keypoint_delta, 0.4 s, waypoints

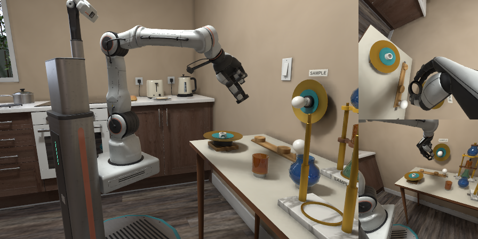R 259 89 948, 55 82 -16, 28 0 96, 46, tips 22 31 177, 33 98 178, 8 100 178, -15 60 79, -31 60 72. Base. Camera 366, -1 19 98, 100 3 0

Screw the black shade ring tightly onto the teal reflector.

R505545614439534536414538511t501525494i499489497m500487496r500500500l501499500 B500500500
